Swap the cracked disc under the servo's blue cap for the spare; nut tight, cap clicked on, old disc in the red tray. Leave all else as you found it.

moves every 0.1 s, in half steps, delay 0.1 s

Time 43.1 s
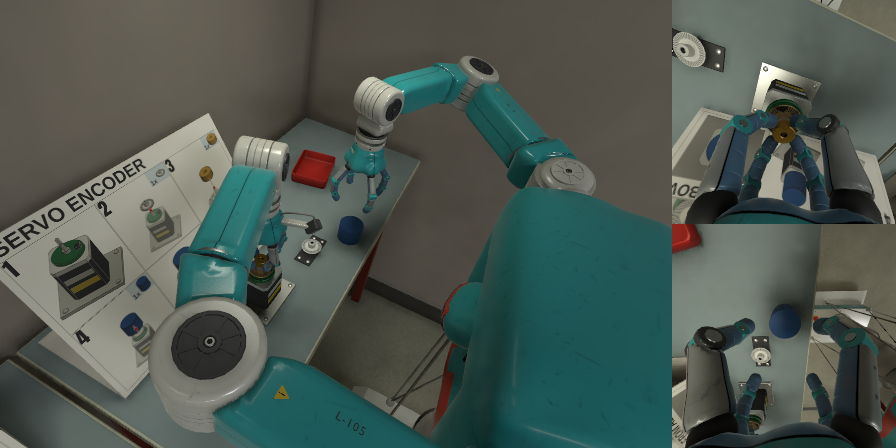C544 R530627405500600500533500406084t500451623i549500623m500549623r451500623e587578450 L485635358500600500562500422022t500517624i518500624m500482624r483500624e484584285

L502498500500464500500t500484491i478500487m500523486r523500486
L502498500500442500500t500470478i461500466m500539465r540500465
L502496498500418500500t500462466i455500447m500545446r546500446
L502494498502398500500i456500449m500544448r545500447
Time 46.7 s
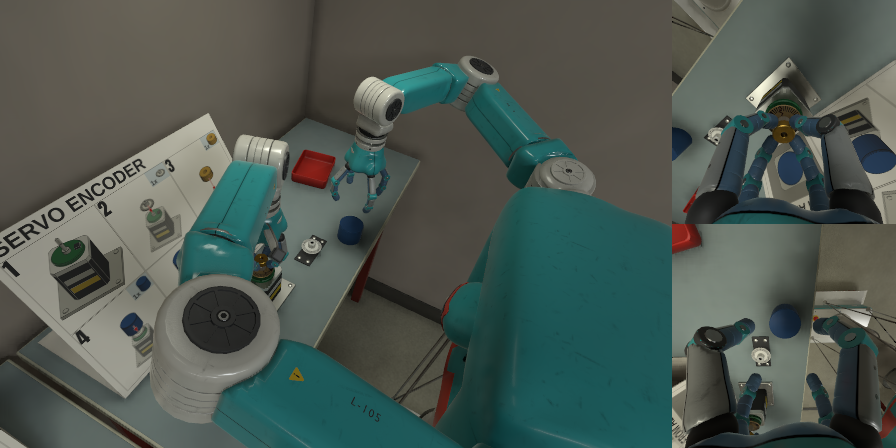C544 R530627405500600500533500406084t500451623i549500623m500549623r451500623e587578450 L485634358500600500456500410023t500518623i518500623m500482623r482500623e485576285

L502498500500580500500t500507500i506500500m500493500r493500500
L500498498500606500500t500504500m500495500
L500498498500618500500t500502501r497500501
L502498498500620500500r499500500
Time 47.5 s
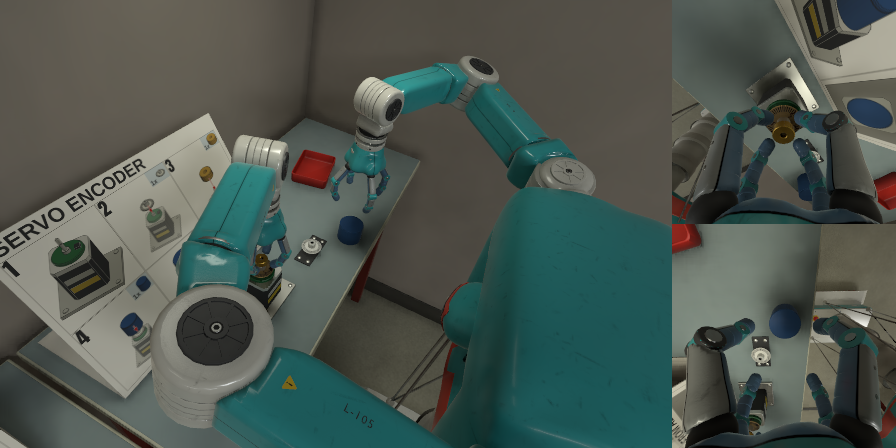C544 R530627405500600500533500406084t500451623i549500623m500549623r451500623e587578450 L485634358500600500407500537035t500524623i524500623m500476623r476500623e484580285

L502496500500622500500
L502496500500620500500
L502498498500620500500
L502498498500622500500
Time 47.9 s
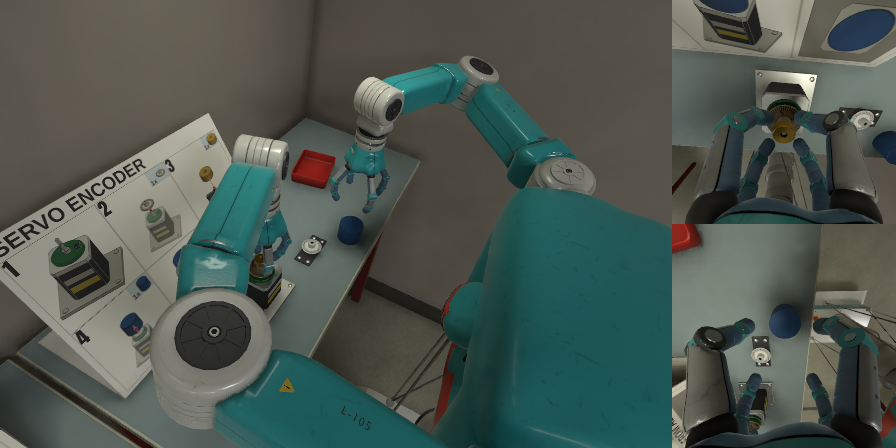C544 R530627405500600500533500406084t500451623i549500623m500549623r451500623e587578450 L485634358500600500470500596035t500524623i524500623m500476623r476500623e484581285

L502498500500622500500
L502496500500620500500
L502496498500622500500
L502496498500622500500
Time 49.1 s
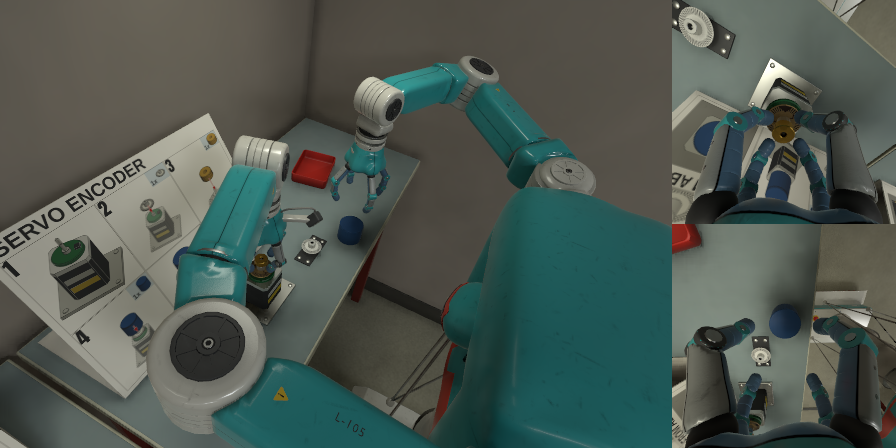C544 R530627405500600500533500406084t500451623i549500623m500549623r451500623e587578450 L485634358500600500569500427035t500524623i524500623m500476623r476500623e484585285

L502496500500572500500
hold
L502496498500504500500
hold
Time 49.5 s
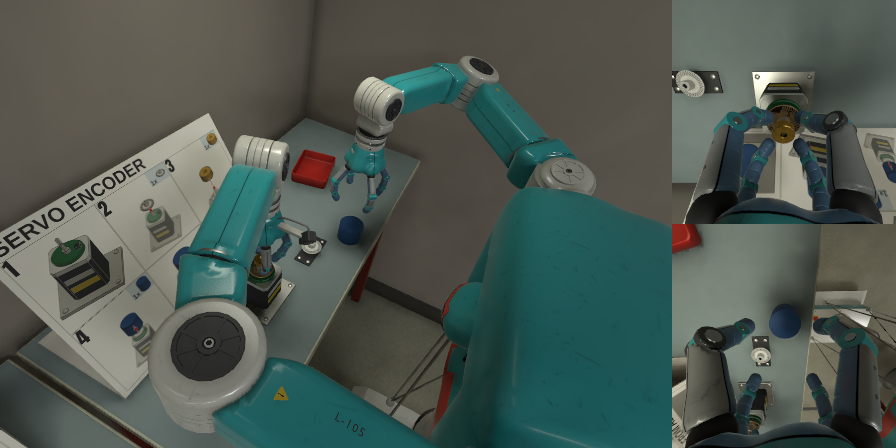C544 R530627405500600500533500406084t500451623i549500623m500549623r451500623e587578450 L485634358500600500532500405035t500524623i524500623m500476623r476500623e484585285

Lt500496500i496500500m500504500r504500500
Lt500495500r505500500
L500498500500498500500t500495500i495500500m500504500
L502498500500496500500t500495500i495500500m500505500r505500500
L502498500500494500500t500495500i495500500r505500500
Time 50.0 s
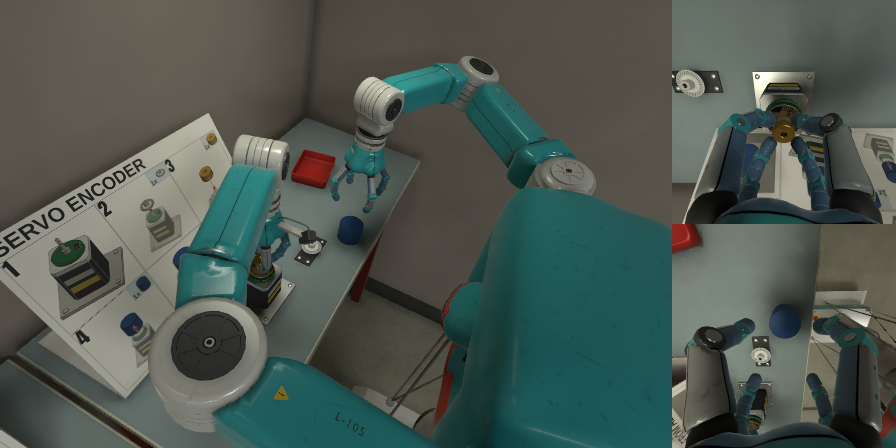C544 R530627405500600500533500406084t500451623i549500623m500549623r451500623e587578450 L485634358500600500534500406025t500519623i520500623m500480623r480500623e484585285

L502498498500492500500t500495500i495500500m500505500r505500500
L502498498500484500500t500500499i495500500m500505500r505500500
L502498500500464500500t500492496i489500495m500510495r511500495
L500498500500442500500t500477485i469500478m500531478r532500477
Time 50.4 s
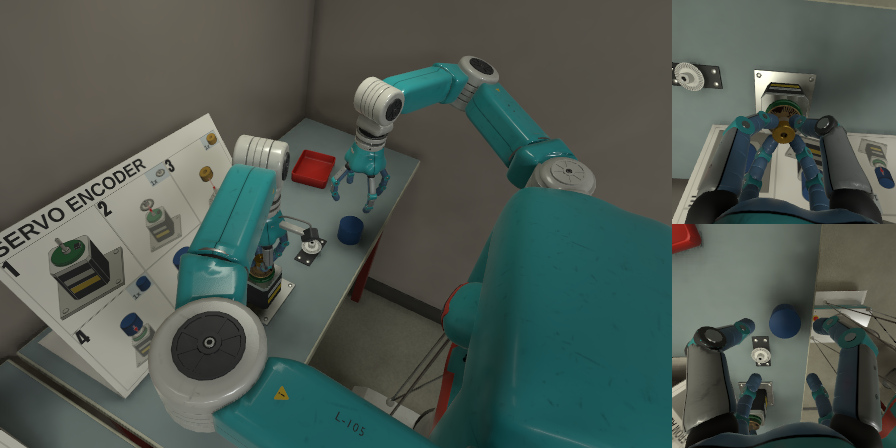C544 R530627405500600500533500406084t500451623i549500623m500549623r451500623e587578450 L485634358500600500547500412021t500517623i517500624m500483624r483500624e484585286

L502498498500414502500t500465472i457500455m500543456r544500454
L502496498502394502500t500464467i456500448m500544449r545500447
L500494500502384500500i456500449m500544450r544500449
L500494500500380500500t500465469i457500451
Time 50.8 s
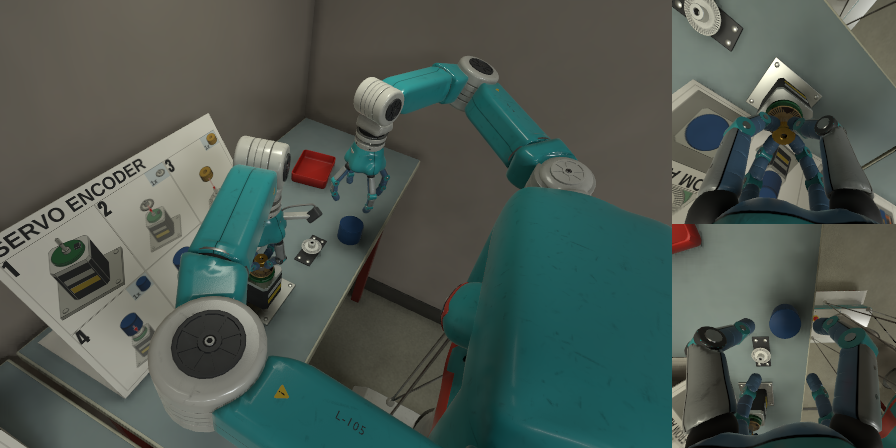C544 R530627405500600500533500406084t500451623i549500623m500549623r451500623e587578450 L485635358500600500594500465016t500514622i515500622m500485622r485500622e484584285

L500494500500378500500
L500494498500380502500
L500494498502380502500
L500494498500380502500
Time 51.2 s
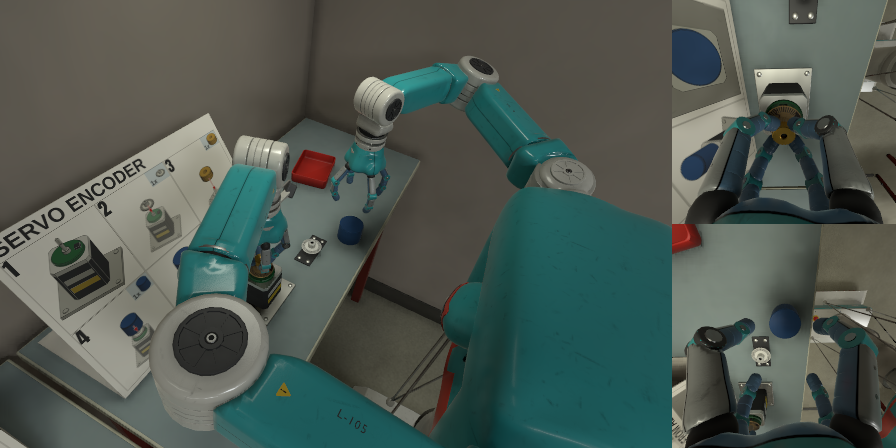C544 R530627405500600500533500406084t500451623i549500623m500549623r451500623e587578450 L485635358500600500591500541016t500514622i515500622m500485622r485500622e484584285

L500494498500380500500
L500494498500378500500
L502494498500380502500
L502494498500380502500
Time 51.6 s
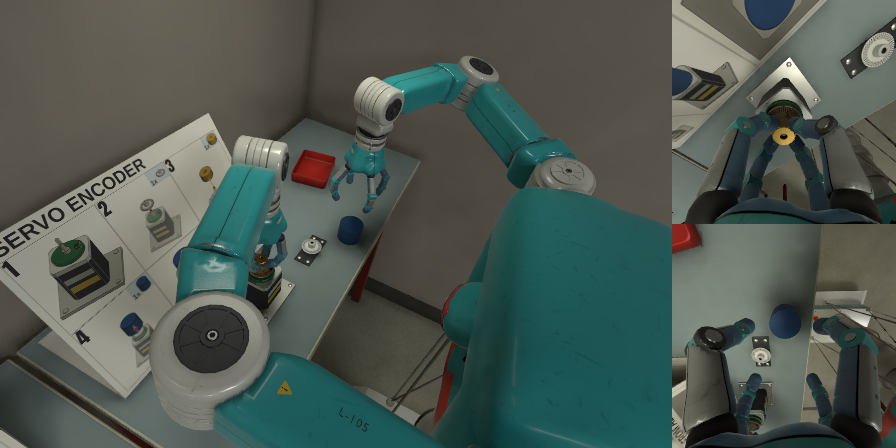C544 R530627405500600500533500406084t500451623i549500623m500549623r451500623e587578450 L485635358500600500515500599016t500514622i515500622m500485622r485500622e484582285

L502494498500380502500
L502494498502380500500
L502494498502380500500
L502492498500380500500
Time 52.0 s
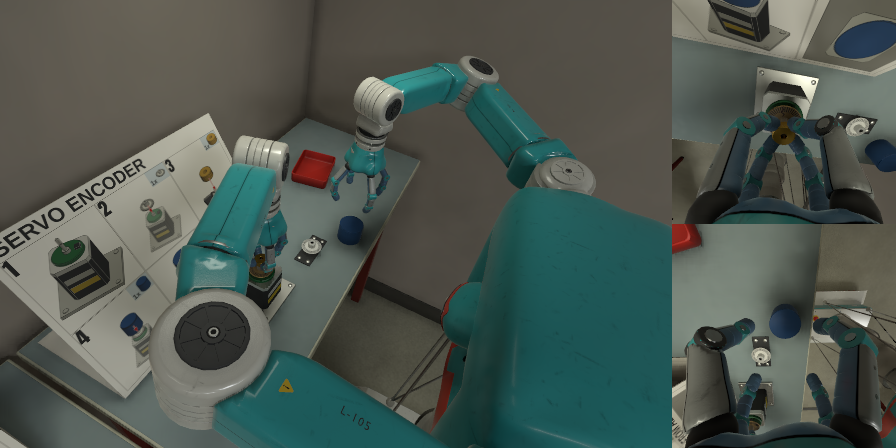C544 R530627405500600500533500406084t500451623i549500623m500549623r451500623e587578450 L485635358500600500442500581016t500514622i515500622m500485622r485500622e484581285

L502492498500380500500
L502492498500380500500
L502490498500378500500
L502492500500378500500
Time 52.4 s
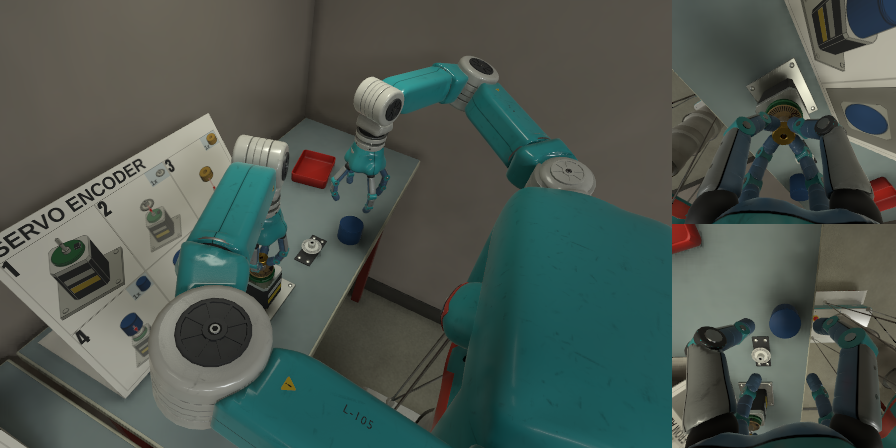C544 R530627405500600500533500406084t500451623i549500623m500549623r451500623e587578450 L485634358500600500400500495016t500514622i515500622m500485622r485500622e484579285

L502496500500380500500
L502496498500380500500
L502496498500380500500
L502496500500388500500
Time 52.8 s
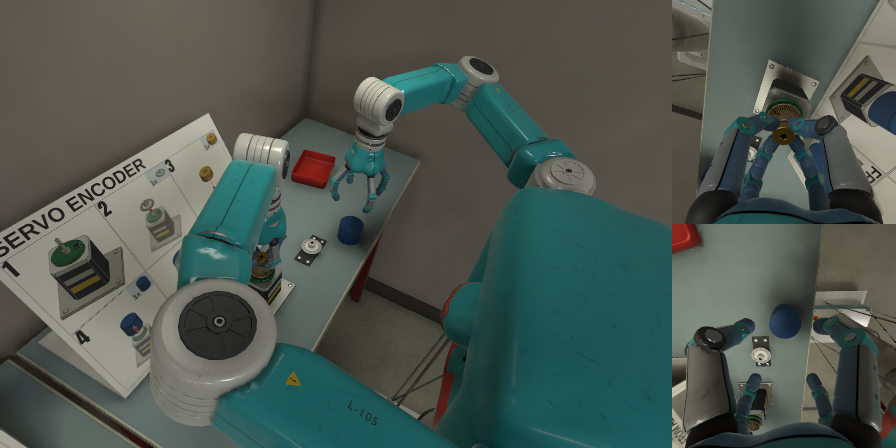C544 R530627405500600500533500406084t500451623i549500623m500549623r451500623e587578450 L485633358500600500441500419016t500514622i515500622m500485622r485500622e485577285

L500496500500430500500
hold
L502498498500496500500
hold
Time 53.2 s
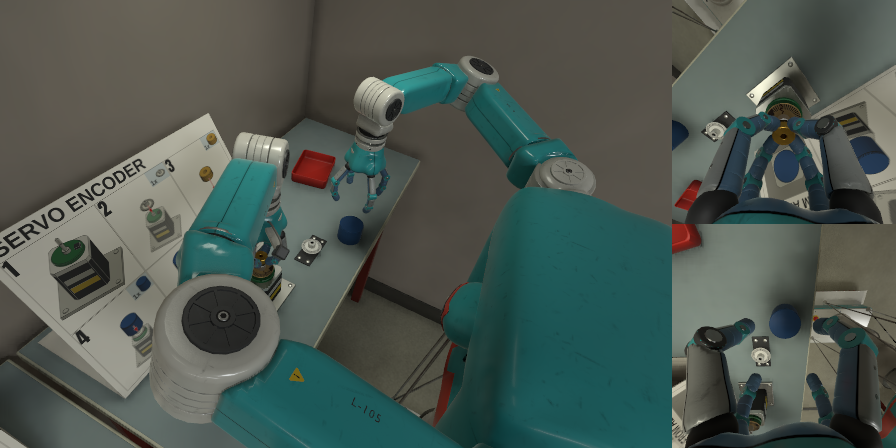C544 R530627405500600500533500406084t500451623i549500623m500549623r451500623e587578450 L485633358500600500469500405016t500514622i515500622m500485622r485500622e485576285

hold
Rt500505500i496500500m500496500r504500500 L502484500
R500496496t500512500i488500500m500488500r512500500 L500470498
R487496485t500512500r512500500 L499448490
R471494469t500512500i488500500m500488500r512500500 L496436476
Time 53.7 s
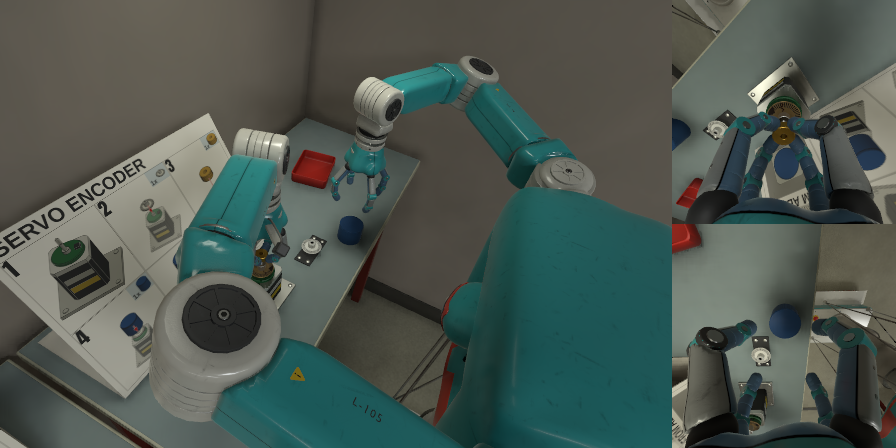C544 R530627405500600500533500405071t500459623i543500623m500543623r457500623e585578449 L485630358500600500468500405016t500514622i515500622m500485622r485500622e485573284

R452492449t500511500i488500500m500488500r512500500 L485448446
R440492434t500511500i488500500m500488500r512500500 L477468420
R432490428t500510497i484500495m500483495r516500495 L473484403
R432490428t500502500i497500500m500497500r503500500 L473492403
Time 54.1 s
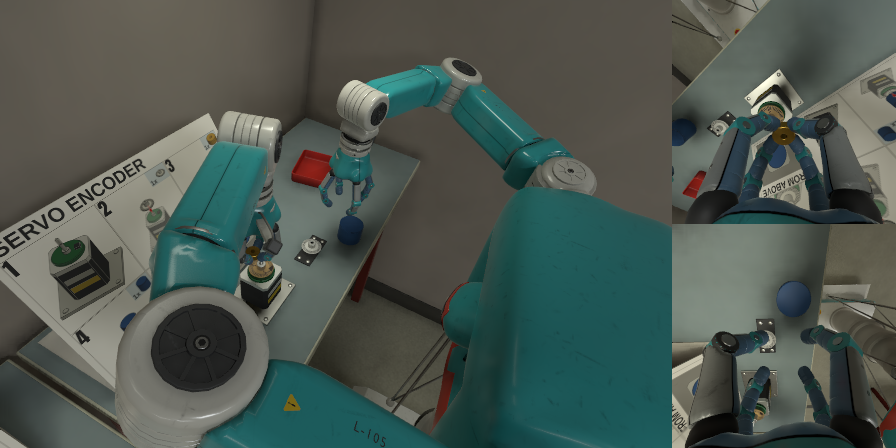C544 R518626393501600500533500406044t500472623i529500623m500529623r471500623e569579441 L481620345500600500468500405016t500514622i515500622m500485622r485500622e481569269

R434490428t500508498i487500496m500487496r513500496 L474494405
R432490426t500520491i473500486m500474486r526500486e428492429 L473496403
R432490426t500502500i495500499m500495499r504500499e434490426 L473496403e500496408
R432490428t500493503i510500504m500510504r490500504 L473496403e506496412
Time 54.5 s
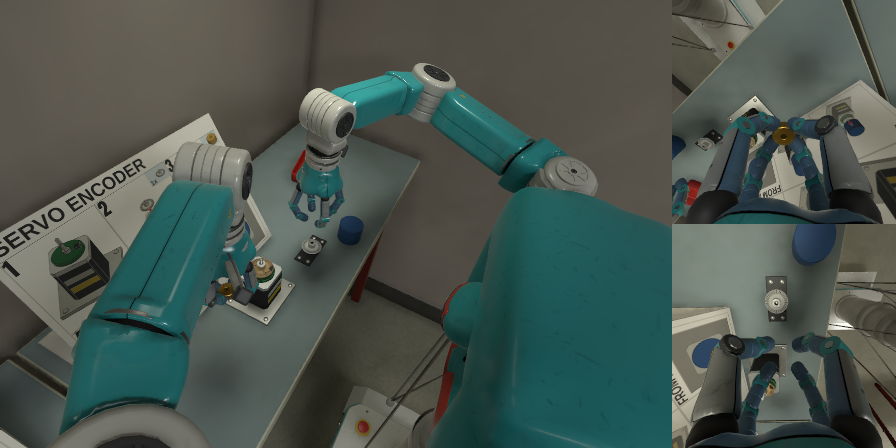C544 R503625378501600500533500405010t500486618i510500616m500510616r490500616e553578426 L474620324500600501468500405016t500514622i515500622m500485622r485500622e479568249

R432490430 L474494405e512496415
R434496430 L474494409
R443514437 L478496428
R456536452502500502500 L486496451t500466470m500544450
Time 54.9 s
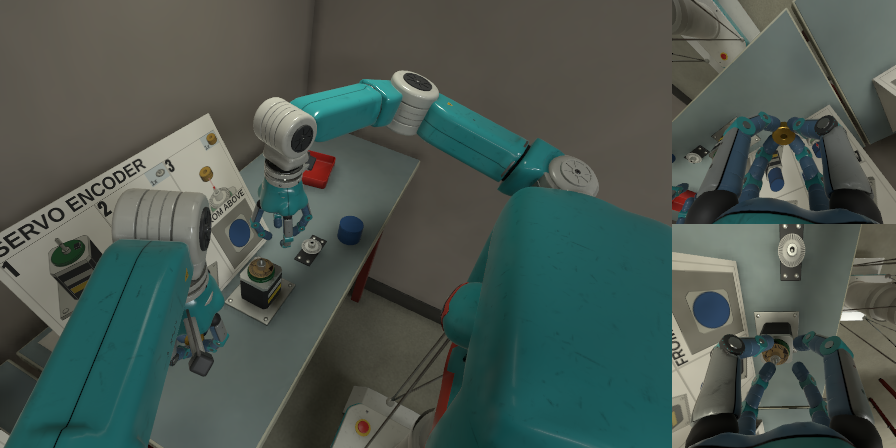C544 R489624363501600500533500406036t500475623i524500623m500524623r475500623e542578408 L468619305500600501468500405016t500514622i515500622m500485622r485500622e482568232

R476544476 L494496475
R493538491500500502500
R500522498
hold
